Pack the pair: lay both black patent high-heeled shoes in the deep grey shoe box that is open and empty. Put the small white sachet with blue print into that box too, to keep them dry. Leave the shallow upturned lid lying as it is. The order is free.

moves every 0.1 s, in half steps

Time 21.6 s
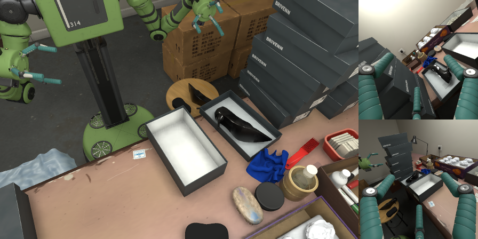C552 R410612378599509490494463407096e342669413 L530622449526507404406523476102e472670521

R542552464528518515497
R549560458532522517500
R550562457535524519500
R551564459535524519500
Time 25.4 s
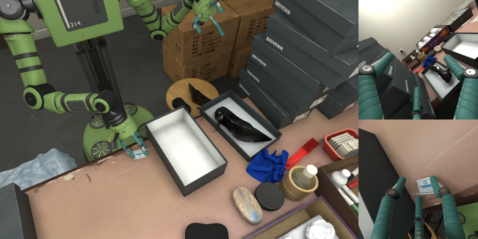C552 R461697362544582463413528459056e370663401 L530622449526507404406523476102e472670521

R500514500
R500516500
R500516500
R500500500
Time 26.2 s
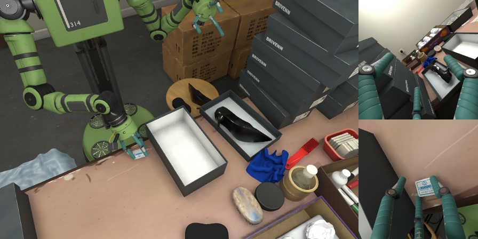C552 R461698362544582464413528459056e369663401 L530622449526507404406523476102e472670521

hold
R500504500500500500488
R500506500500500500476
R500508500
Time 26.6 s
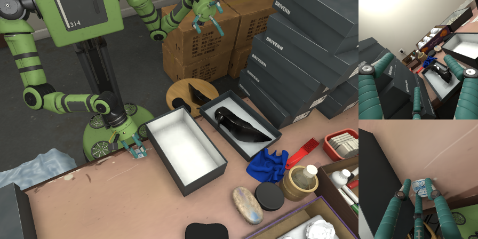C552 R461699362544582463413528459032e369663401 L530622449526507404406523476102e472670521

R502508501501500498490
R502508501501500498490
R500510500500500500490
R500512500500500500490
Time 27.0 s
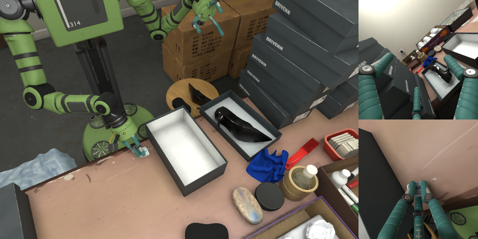C552 R461700362544582464413529459012e369663402 L530622449526507404406523476102e472670521

R500510500500500500493e497496494
R500508500500500500494e497494489
R501502498e495488484
R501490498e494482477
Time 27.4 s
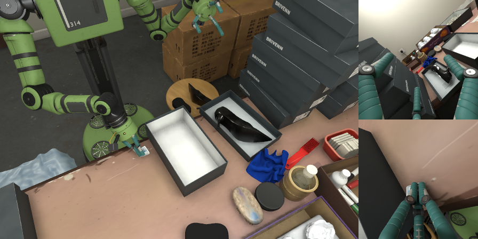C552 R461700362544582463413529459004e369662400 L530622449526507404406523476102e472670521

R501470498e494472465
R501436498e497464455
R500414500e501462455
R500428500e504472471
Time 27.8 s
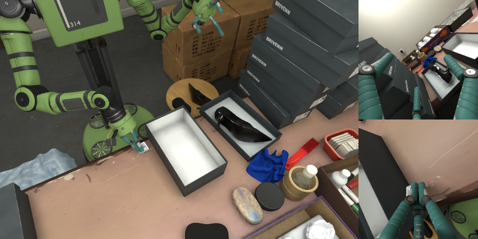C552 R461690362545582463413529459004e368657394 L530622449526507404406523476102e472670521

R500458500
hold
hold
hold
hold
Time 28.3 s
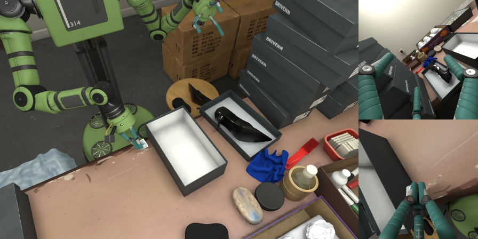C552 R461687362544582463413529459004e368655392 L530622449526507404406523476102e472670520

R509470500500502500500
R522438501500506500500e533470477
R546406499500510500500e558444463
R567398502502512501500e579418454
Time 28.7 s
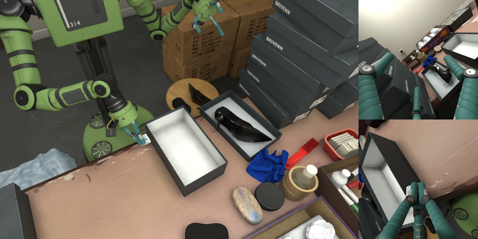C552 R466677362543582462412529462004e372652389 L530622449526507404406523476102e472670521

R593410504502516501500e602400462
R613434506500516500500e617398481
R625476508500516500500e623408507
R625516508500514500500e619420528
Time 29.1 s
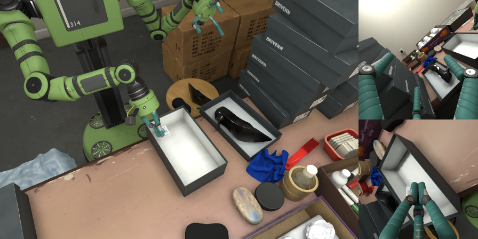C552 R484667363539582459409529470004e391636385 L530622449526507404406523476102e472670521

R606562502500512500500e603446541
R580594495498508499500e581472548
R549618490498506499500e557502551
R528624490e542514549
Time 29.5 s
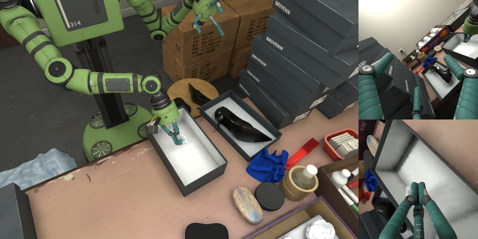C552 R497682362536582456407528475004e406629392 L530622449526507404406523476102e472670521

R514612491e530522546
R508592493e523520542
R502560496
R501532498501498498528
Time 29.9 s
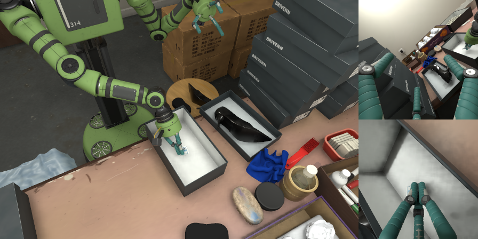C552 R499696361537582456407528475004e412632400 L530622449526507404406523476102e472670521

hold
hold
R498502499500500500500
hold
hold
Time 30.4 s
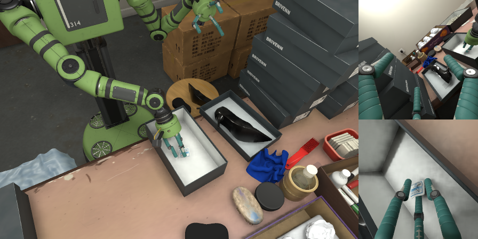C552 R499697361537582457408529475032e411632400 L530622449526507404406523476102e472670521

R498474504 L504506493507502488500
R494444506 L506512485514506474500
R494416506 L511522474527510453500
R494404508 L514530465536512437500
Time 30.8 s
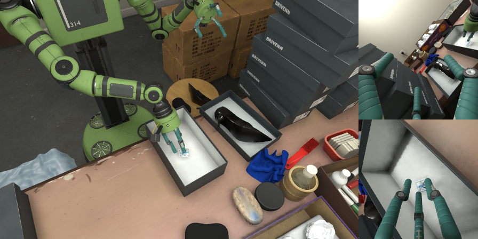C552 R498688362537582456408529475032e409630396 L531624446524512404410540482102e474669521

R494390506 L519538456543516423500
R492380502500500500506 L523544453548518415497
R469382490500498500500 L525546450551518409500
R441394482498494499512 L525546450552518408500
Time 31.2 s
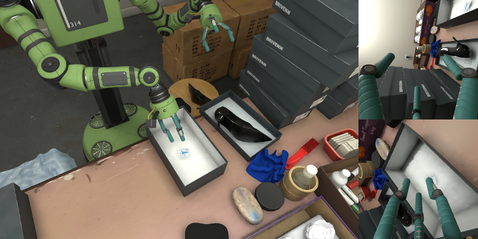C552 R495669362538582456408529474041e405623389 L535631438524526406440580507099e482665523

R410418470496492498500 L523546449552520408500
R389442466497490496507 L521544448554524408500
R377458459497488496500 L523546449553532410500
R372468459497488496507 L525546450553540415500
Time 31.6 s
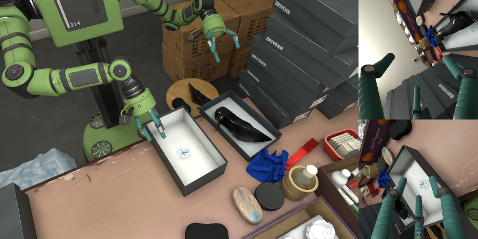C552 R477659356542580457410531468055e387620377 L539639429527539412491592538099e491659525

R371470461496488498500 L524548451553544417500
R371472461496488498507 L524546451554546420500
R373472462496488498500 L522546451556548421500
R376472461497488496503 L524544451556548421500
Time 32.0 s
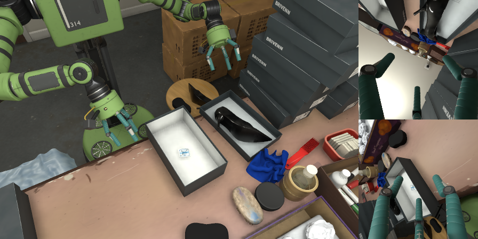C552 R456654350547578458413531462069e363619371 L543647420526553420543568559099e504648526

R395478467497490496500e385484499 L525544450556550421500
R418482474e410484504 L525544450553552422500
R453490486498496499500 L526544451552560428500
R477496492 L527546453552566433500
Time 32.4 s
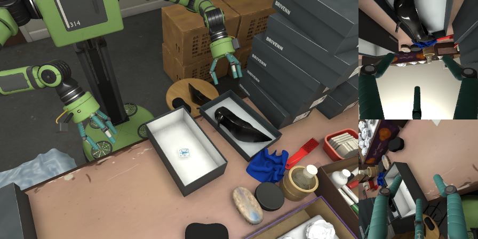C552 R443651346550576459415532458070e346617371 L546654412528565429583521552099e516633520

L529546454554570438500
L527544453554572441500
L524544451554574442500
L520542450553572444500
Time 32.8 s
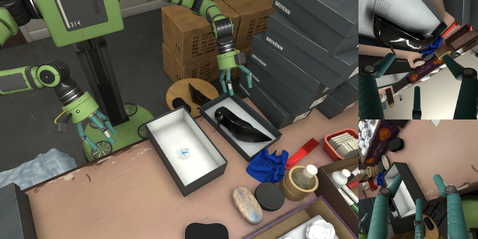C552 R443651346549577459415532458070e345617371 L551662404525576440597479514099e522630507

L518538453548566449500
L517532459541558454500
L513524471532544465500
L509516480523532474500
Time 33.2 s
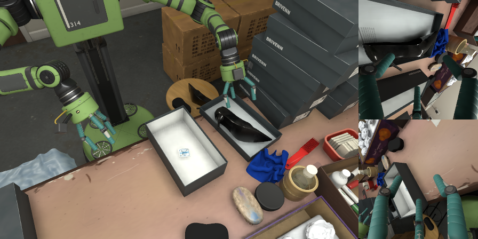C552 R443651346549577459415532458070e345617371 L554668397527582450587456476099e522632494

L506508489
L503504495506508494500
hold
hold
hold
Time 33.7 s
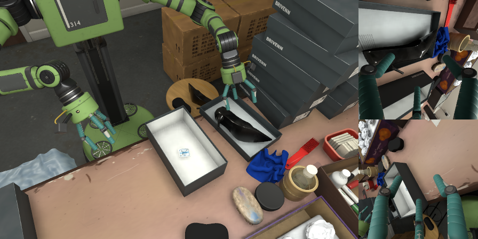C552 R443651346549577459415532458070e345617371 L554668396528583452583454469099e522632491

L499524506499500502500
L498548512498500504500
L499578518497498505500
L501588514496498507500
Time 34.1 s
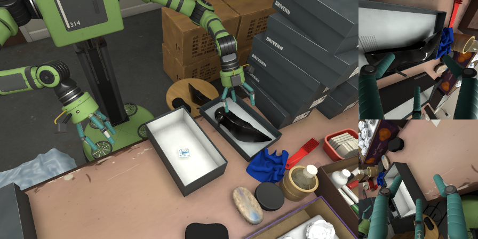C552 R443651346549577459415532458070e345617371 L554675398527583451584455470099e522633493

L504590505
L507582495
L508568486
L509554484500500500488
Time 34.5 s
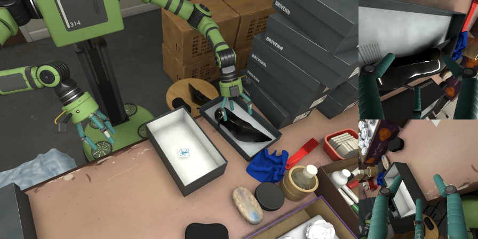C552 R443651346549577459415532458070e345617371 L555689398525583451585457471099e519638493

L501534485
L497516489
hold
hold
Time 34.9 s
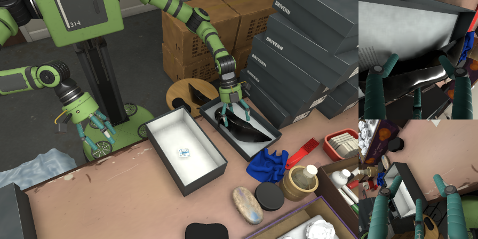C552 R443651346549577459415532458070e345617371 L555693396525583451585457471087e518640490

L498500499
L498500499498500499462
hold
hold
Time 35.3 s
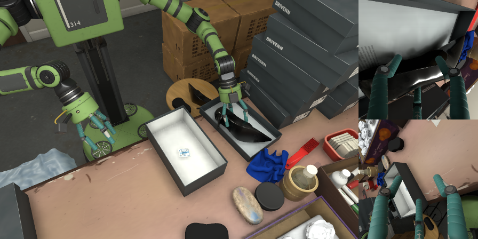C552 R443651346549577459415532458070e345617371 L555693395526583450585456471068e518640490

hold
L502496501
L501472503
L501442503
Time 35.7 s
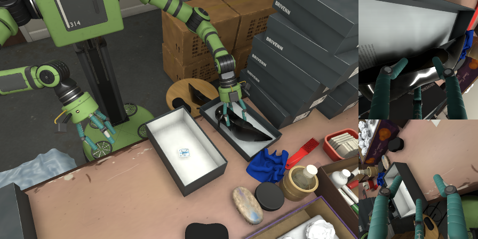C552 R443651346549577459415532458070e345617371 L555692396525583450585457471063e518640491

L499404502500500500500
L498382504
L497388505
L496412503
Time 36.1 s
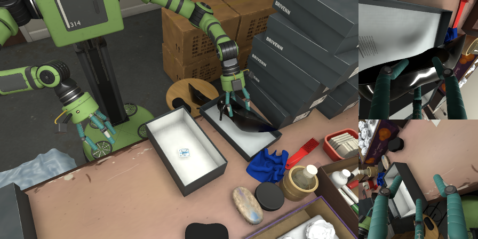C552 R443651346549577459415532458070e345617371 L555675396525583450585457471062e521634492

L499448502
L500474500
hold
hold
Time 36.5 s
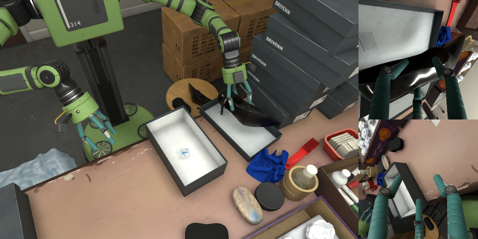C552 R443651346549577459415532458070e345617371 L554669397525583450585457471062e522632492

hold
hold
L476498489499508497500
L451496481499518497500
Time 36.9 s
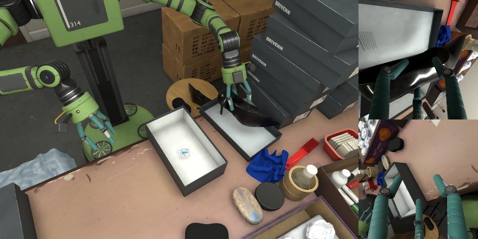C552 R443651346549577459415532458070e345617371 L553669396525583450585456469062e522632492

L419494465500532496500
L399494460500540496500
L385492452500546496500
L381492452500548496500
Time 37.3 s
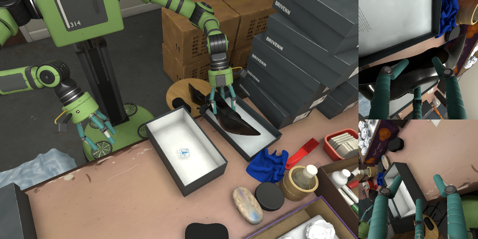C552 R443651346549577459415532458070e345617371 L536668389515582445574454451062e521634490

L381492452500548496500
L379494451502548496500
L381492452500548496500
L381492452500548496500
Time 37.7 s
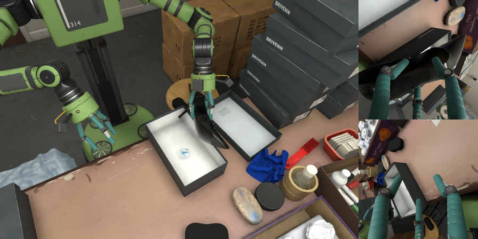C552 R443651346549577459415532458070e345617371 L516667381502583444557453432062e520636482

L382492453500546496500
L388492456500544496500
L408492464500536496500
L433494473499528497500
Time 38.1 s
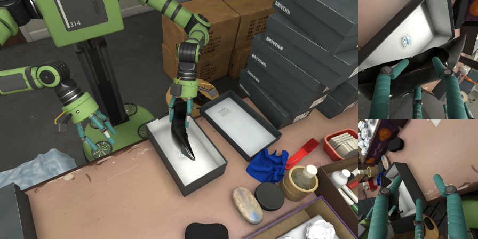C552 R443651346549577459415532458070e345617371 L499666374490583445538452421062e516637473

L460496485
L480498494500508500500
hold
hold
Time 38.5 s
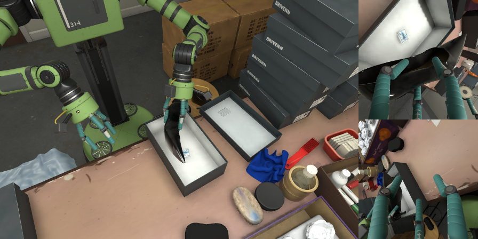C552 R443651346549577459415532458070e345617371 L495666373488583446533452419062e515638470

hold
L502516496498498508504
L505536496498496512500
L505564496498496512500
L504582497
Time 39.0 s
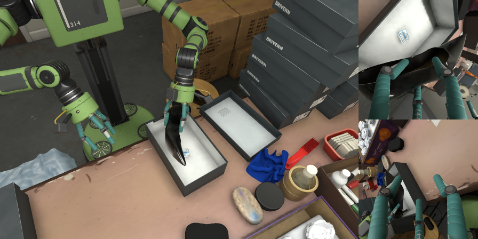C552 R443651346549577459415532458070e345617371 L496670372484582445537453420062e514640471

L501590498
L499588502
L491570504
L482552508500500500500
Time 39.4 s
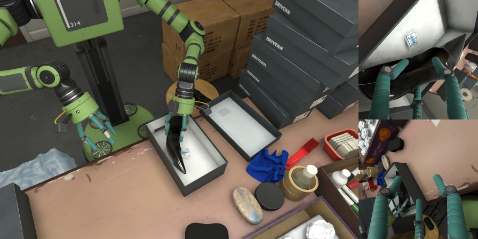C552 R443651346549577459415532458070e345617371 L495685372484582445538453420062e511645473

L481540506
L486536506
L494526503
L497514501500500500511
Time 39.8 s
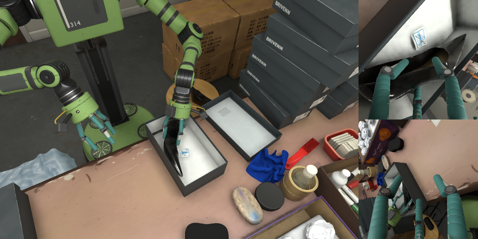C552 R443651346549577459415532458070e345617371 L493692373484582445537453420062e510648474

L500502500
hold
hold
hold
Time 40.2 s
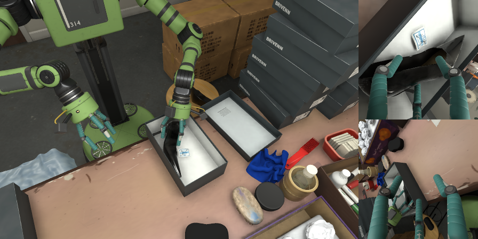C552 R443651346549577459415532458070e345617371 L493692373484582445537453420076e510648474

hold
L504474505
L509446509
L512416511
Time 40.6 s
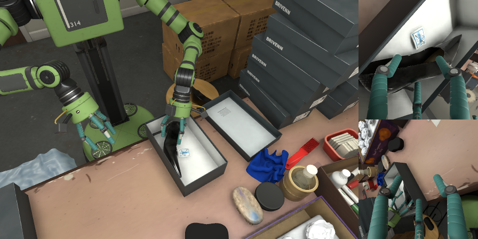C552 R443651346549577459415532458070e345617371 L493688374484582444537453420076e511647475

L512406516
L512394520
L512392529502496501504
L518420560504490500500
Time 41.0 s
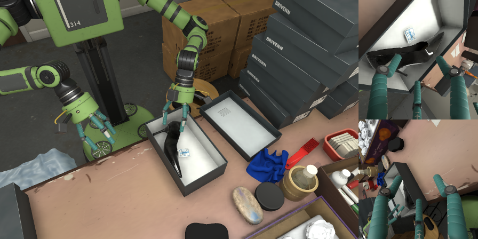C552 R443651346549577459415532458070e345617371 L496672377484582444538453420080e516640476

L527460594504482500504
L535500621507476499500
L539522630505474498505
L538538629504474500500
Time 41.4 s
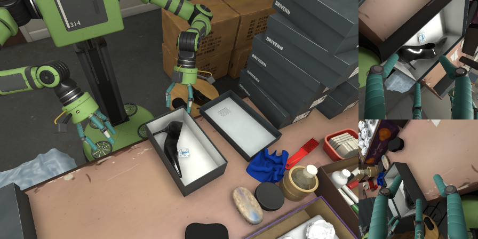C552 R443651346549577459415532458070e345617371 L501668394491583445547455424090e521635492

L537550626504474500500
L534560623504474500500
L536564619504474500503
L532570617503474499500
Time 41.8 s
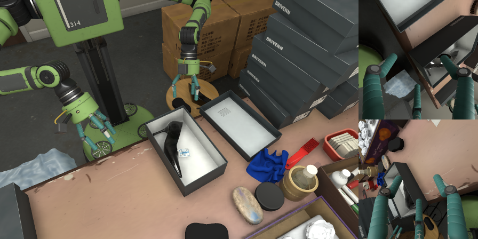C552 R443651346550577459415532458070e345617371 L507677415500584446558456432093e522625514

L534574614503474499500
L531578612501474498500
L532580610501474498500
L530582609501474498500
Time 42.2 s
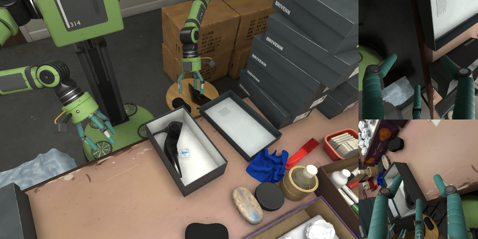C552 R443651346549577459415532458070e345617371 L513690433510584447568456441093e522608523

L527584610503476499503
L528584608503474499500
L528586608501474498500
L529588606501474498500
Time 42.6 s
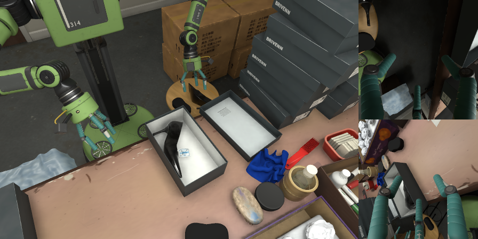C552 R443651346549577459415532458070e345617371 L518704451518585450575456452096e522603525

L530588605499474497503
L530588605499474497500
L530588605499474497500
L530590605501474498500
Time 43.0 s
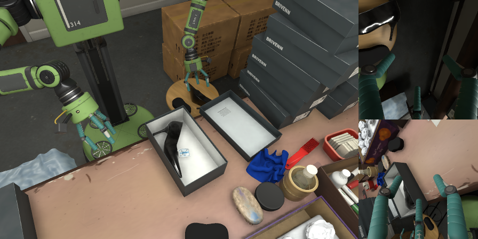C552 R443651346549577459415532458070e345617371 L524719469526584453581454464099e521609526

L530590605501472498503
L529588602501472498500
L529584599499474497500
L524570583499478497500
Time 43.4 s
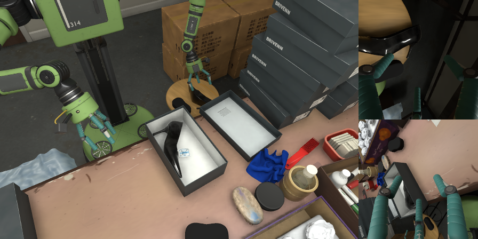C552 R443651346549577459415532458070e345617371 L529733486534584457585454476102e518619529

L517552566501484498500
L509530539
hold
L502504505500498500500
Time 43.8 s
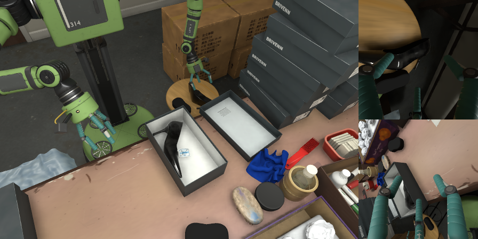C552 R443651346549577459415532458070e345617371 L531740494537584460586453482102e515624531

hold
hold
hold
L498524504500498500500
L494548506500496500500
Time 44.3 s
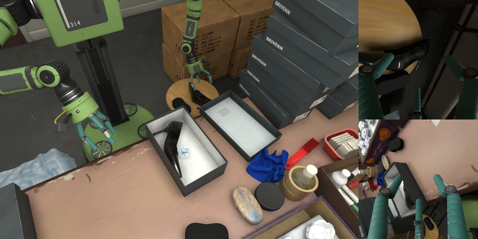C552 R443651346549577459415532458070e345617371 L531742494538584460587453483102e515625531

L494574506500494500500
L498584504
L504584497500496500500
L508578493
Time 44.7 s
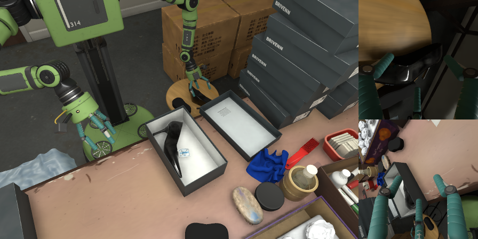C552 R443651346549577459415532458070e345617371 L531756495538584461587453486102e508638531

L512564490
L511552488503498499493
L506532489
L499516488
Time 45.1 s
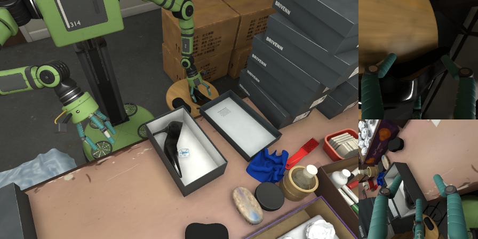C552 R443651346549577459415532458070e345617371 L532764493539584462587453486095e503647528

L497506494500500500500
hold
hold
L500500500500500500463
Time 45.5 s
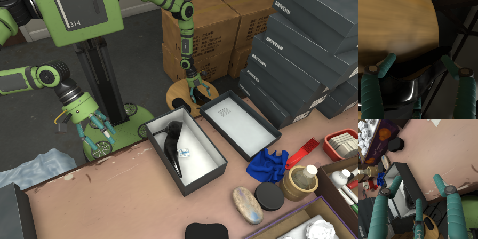C552 R443651346549577459415532458070e345617371 L532764492539584462587453486095e502648527

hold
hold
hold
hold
